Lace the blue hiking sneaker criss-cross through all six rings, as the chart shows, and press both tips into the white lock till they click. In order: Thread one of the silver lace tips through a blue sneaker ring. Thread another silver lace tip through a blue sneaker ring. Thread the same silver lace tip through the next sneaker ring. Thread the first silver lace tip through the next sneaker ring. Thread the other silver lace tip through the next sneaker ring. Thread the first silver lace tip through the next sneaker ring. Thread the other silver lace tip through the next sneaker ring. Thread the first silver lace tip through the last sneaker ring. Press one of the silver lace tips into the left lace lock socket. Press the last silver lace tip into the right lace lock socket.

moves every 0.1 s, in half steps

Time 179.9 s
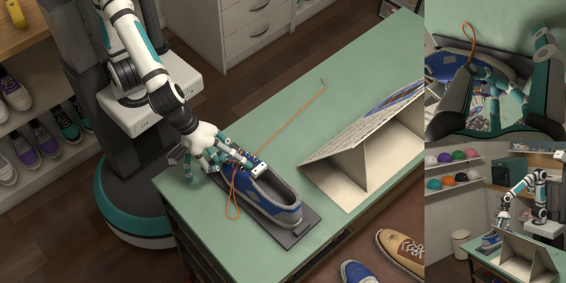C555 R488763417546586479521513597002t500491633i593470643m506505632r493508633l404469642e413675515

R486510507488498499500l502501501
R484508509490500499500t500504497
R484506509
R484504507498500500500l502500501
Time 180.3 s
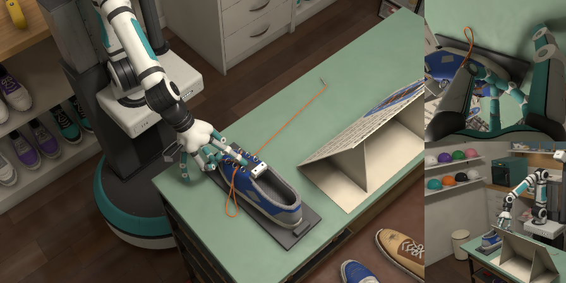C555 R485765419547584473520520596002t500492633i593470643m505505632r493508633l406470643e410676519

R484504507
R488502507l501500500
R492500504
hold
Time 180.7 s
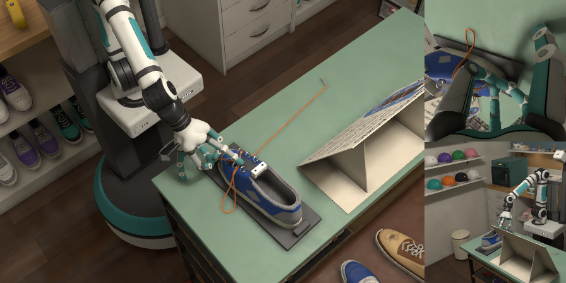C555 R483766420547584473520520596002t500492633i593470643m505505632r493508633l406469643e409676521

hold
hold
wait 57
R498494500
R494488498502500500500
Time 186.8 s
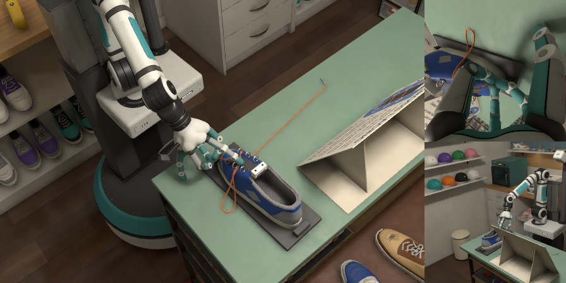C555 R483765420547584473520520596002t500492633i593470643m505505632r493508633l406469643e409676521

R484482495506504504500
R471478489511508509500
R463476484511510511500
R459472476511512511500
